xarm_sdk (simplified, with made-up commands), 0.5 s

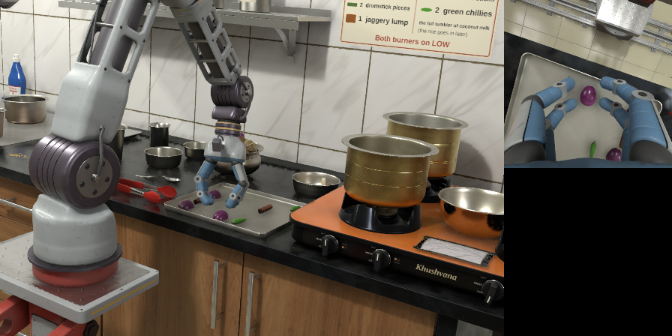R 651 -94 50, -27 -11 -96, -34 94 -1, 36, tips 18 -26 147, 18 26 146, -18 26 146, -18 -26 146. Camera -476 -845 509, 83 49 -27, 53 -85 6
arm.set_servo_cartesian([651.4, -94.5, 50.0, -179.5, -16.9, -160.3])
arm.set_gripper_position(243)
arm.move_thumb(18.4, -26.2, 146.9)
arm.move_index(18.4, 25.8, 146.3)
arm.move_middle(-18.4, 25.6, 146.3)
arm.move_ring(-18.4, -25.9, 146.2)

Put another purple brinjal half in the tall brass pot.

arm.set_servo_cartesian([649.2, -91.2, 25.5, -179.8, -16.5, -172.2])
arm.set_gripper_position(231)
arm.move_thumb(18.4, -24.2, 145.9)
arm.move_index(18.4, 25.6, 146.7)
arm.move_middle(-18.4, 24.6, 146.3)
arm.move_ring(-18.4, -24.9, 146.2)
